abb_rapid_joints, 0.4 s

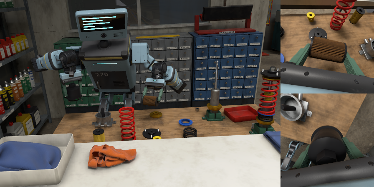R joints 132 23 -79 86 95 -104 -155, 558 -104 196, 0 -1 -100, 63 -77 0, 77. L joints 53 51 3 128 -124 83 15, 540 346 148, 72 -22 -66, -28 -96 1, 82. Torso joints 270. Base. Camera 1808 442 683, -92 -12 -37, -10 99 -5
T_ROB_R: MoveAbsJ [132.1,23.4,-79.2,86.2,95.3,-104.2,-155.3], vmax, fine, tool0;
T_ROB_R: g_MoveTo 76.5;
T_ROB_L: MoveAbsJ [53.2,50.7,3.1,128.1,-124.4,83.5,15.4], vmax, fine, tool0;
T_ROB_L: g_MoveTo 81.8;
Set_torso [270.4];
Set_base [0.0,0.0,0.0];

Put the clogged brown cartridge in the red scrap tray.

T_ROB_R: g_MoveTo 66.8;
T_ROB_L: MoveAbsJ [35.6,52.9,29.0,129.1,-115.6,85.7,8.9], vmax, fine, tool0;
T_ROB_L: g_MoveTo 76.2;
